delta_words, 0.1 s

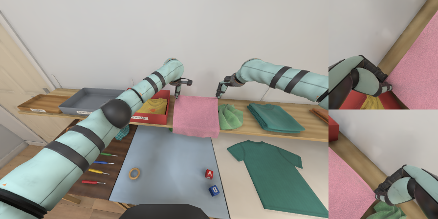R 294 336 502, -18 98 -8, 1 8 100, 0, tips 12 36 104, 18 41 105, 4 35 103. L 73 353 527, -1 100 -10, -28 -10 -96, 0, tips 13 -33 104, 18 -41 105, 3 -38 105. Base. Head 0 40. Camera 793, 0 65 76, 100 0 0

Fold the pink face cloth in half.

R right 1 up 4 away 5 tipaway 0t505524486i498481489m500495497 L left 2 up 4 away 6 tipaway 1t504472485i498519490m501509495 B500500500 E500500
